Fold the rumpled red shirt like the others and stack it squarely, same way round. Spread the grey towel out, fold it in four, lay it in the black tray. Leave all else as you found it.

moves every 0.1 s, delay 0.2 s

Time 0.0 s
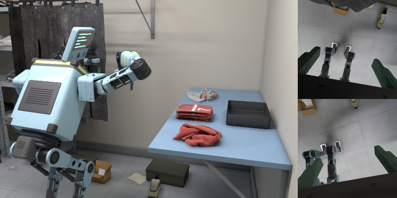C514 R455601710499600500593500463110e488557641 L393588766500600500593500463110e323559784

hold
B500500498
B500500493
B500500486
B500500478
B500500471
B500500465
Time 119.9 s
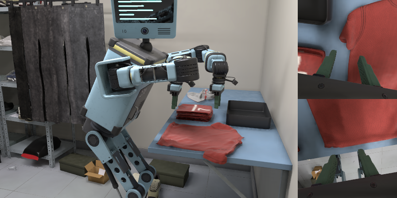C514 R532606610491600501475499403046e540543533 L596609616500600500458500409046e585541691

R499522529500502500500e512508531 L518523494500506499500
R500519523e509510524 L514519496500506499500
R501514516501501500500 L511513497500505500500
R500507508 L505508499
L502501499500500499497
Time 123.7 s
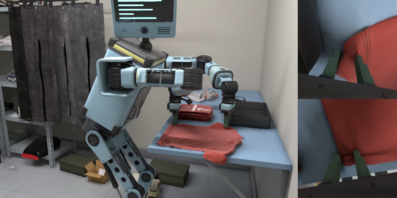C514 R537634623501600500471500404028e547556551 L608633612500600500447500415033e586556682

L500503500
R500501500 L500503500
R500501500 L500503500
L500503500
R500501500 L500503500
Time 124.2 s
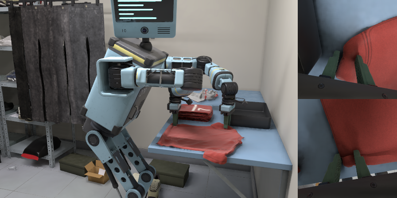C514 R537634623501600500471500404028e547556551 L608635612500600500447500415033e586557682

R500501500500500500493 L500502499500500500492
R500501500 L500501500
R500501500 L500501500
R500502500 L500502500
R500501500500500500492 L500502500500500500490
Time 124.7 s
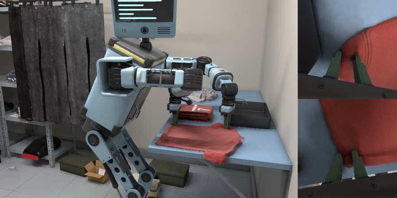C514 R537635623500600500471500404021e547556551 L608636612500600500447500415025e586557682

R500501500 L500502500500500500490
L500503500
hold
R500501500500500500495 L500502501500500500493
R500502500
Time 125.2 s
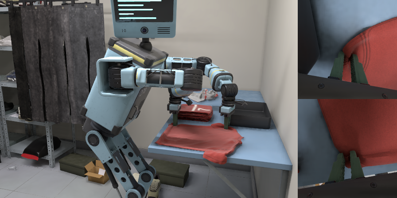C514 R537635623501600500471500404013e547557551 L608637612500600499447499415016e586558682

L501503501
hold
hold
hold
hold
hold
hold
hold
hold
hold
hold
hold
hold
hold
hold
hold
hold
hold
hold
hold
hold
hold
hold
hold
hold
hold
R500502500
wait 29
R500499500 L500501501501499500500
R501496500 L500498501501498500500
R501492500500500501495 L501493501501497500500
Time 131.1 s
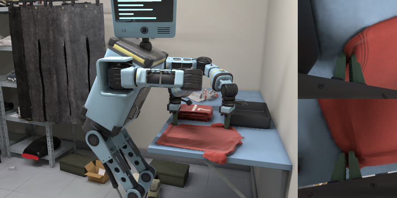C514 R537635624501600500471500404007e547557551 L608637612500600500448500415008e586558682

R500489501 L501488501500496500495
R500488501 L501487502500496500500
R501489502 L501488502501496500500
R501489502 L501489502501495500500
R501490503 L501489502500495500500
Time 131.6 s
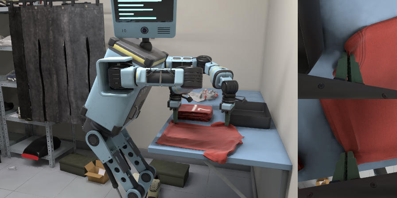C514 R537629624500600500471500404003e547554551 L608631613500600501454501411004e586555683

R501490505 L501488504500495500500
R501490506 L501489505500495500500
R502491508 L501490505500495500500
R502491509 L502490506500495500500
R502491510 L502490507500494500500
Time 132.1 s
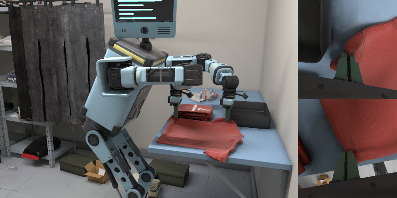C514 R538624627500600500472500404003e547551553 L609625615500600501462501407004e586552685

R503492511 L502490507500494500500
R502494509 L502492506500496500500
R501496506 L501495504500497500500
R501498503
L501499500
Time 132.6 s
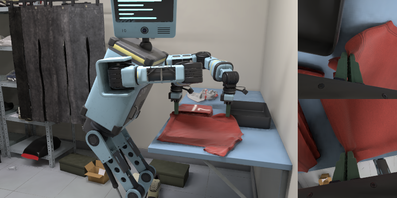C514 R539620632500600500472500404003e547549557 L610620618500600501471501404004e586549689

hold
L500500500
hold
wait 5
Le500504502
Le501511502
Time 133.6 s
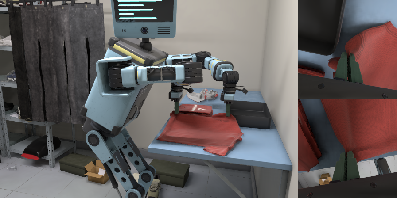C514 R539620632500600500472500404003e547549557 L610620618500600501471501404004e586549689

Le501514502
R499502500501500500500 L499500498
R499506498502500500500e499500496 L498499494501499498500
R498510496504500499500 L497501490502500497500
R498512494505500498500 L496501487503500496500
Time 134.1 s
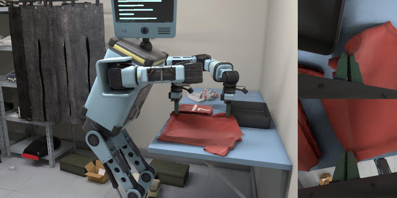C514 R539621632500600501472501404003e547550556 L609620617501600501472502404004e586553689

R497511493506500498500 L495502486504500495500
R498508492506501498500 L496501486505500495500
R498505492506500498500 L496501486505499495500
R497503492507500498500 L496502485505499494500
R497502491507500498500 L496502486506499494500
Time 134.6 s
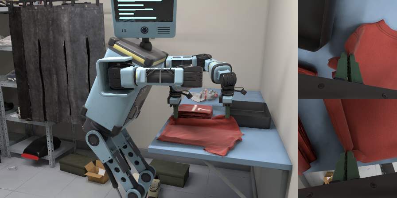C514 R537626628504599512471512405003e546554547 L607621609510599509472511405004e585552678

R497502490508500498500 L496503486507499494500
R497502491508500498500 L497503487507499494500
R497502492507500498500 L497504488507499494500
R498502493507500498500 L497505490506499494500
R498503494508500498500 L497506490506499494500
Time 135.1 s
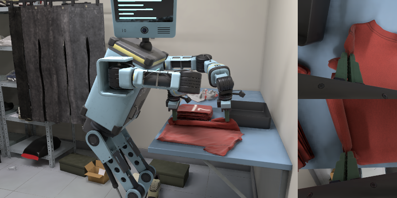C514 R536627623507597524472526408003e542557537 L605622603519596520476525406004e583552667

R498504494508500498500 L498507491507499494500
R498504493508500498500 L497507491507499495500
R498504494508499498500 L497508491506498494500
R498504495507499498500e488508481 L498508492506498494500
R498504495507500498500e487508482 L498508492506498494500
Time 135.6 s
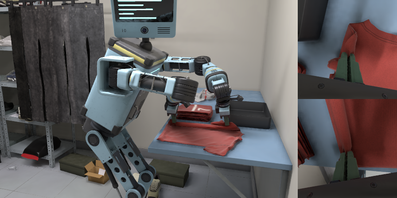C514 R535629620511592538473540412003e536562525 L604626598529590532481538410004e578554654

R498504494507500498500e485510482 L498508493506498494500
R498505495508500498500e484512482 L498508493506499494500
R498506495508500498500 L498509494506499494500
R499505496506500498500 L498507494505498494500
R499504498504500498500 L498505496503498496500
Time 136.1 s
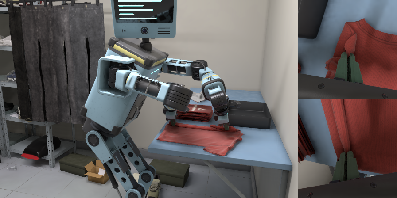C514 R534631617515584552475554420003e526569513 L603631593538581544490551415004e571560641

R499503499 L499504498502499498500
R499501499501500500500
R500500500
hold
hold
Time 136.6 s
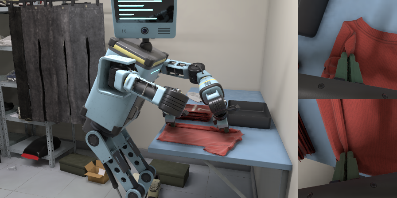C514 R534632616516582555476558422003e523572510 L602632592540578548494555416004e568562637

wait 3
R500500500500500500514 L500500500500500500514
R500500500500500500508 L500500500500500500507
hold
hold
R500500500500500500511 L500500500500500500511
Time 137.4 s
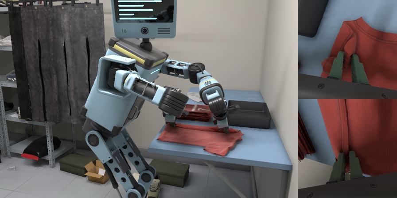C514 R534632616516582555476558422011e523572510 L602632592540578548494555416011e568562637

hold
hold
hold
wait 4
Le501506503
Le502511504
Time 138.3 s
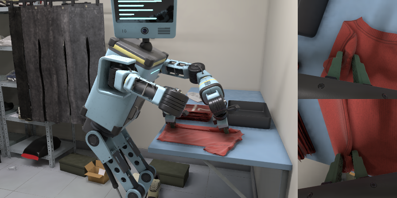C514 R534632616516582555476558422022e523571510 L602632592540578548494555416022e568562637

R500500499 L500500500
R499496496499500500500 L498495495e498504499
R498490492498500500506 L495489489499501501506e496499495
R497484488497500501500 L492483488498501502500e497491496
R496480485496499502514 L492476490496502503510
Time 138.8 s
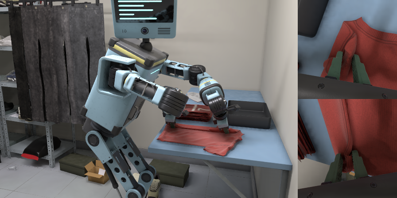C514 R533631615516582555476557421022e523569509 L602631590540578547493554416023e567565637

R497478484494499503500 L491473495494504504500
R498477485492498504510 L490472500492505506510
R498476485491497505500 L488471503491505508500
R498476485491496506510 L487471503490506509510
R497478484490496507500 L486471504489507509500
